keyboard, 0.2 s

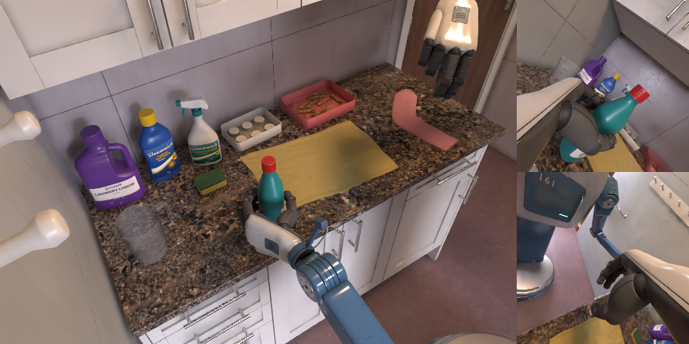R 416 555 840, -10 99 1, -29 -2 -96, 46, tips 21 33 176, 34 100 178, 9 100 178, -14 57 94, -31 55 85. L -24 762 681, 8 19 98, 100 2 -9, 62, tips 22 -25 177, 29 -108 178, 5 -108 177, -18 -107 173, -39 -106 155. Camera 1861, -5 70 71, 100 7 0

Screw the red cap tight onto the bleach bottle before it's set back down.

L> a13 f19 s6 q1 x15
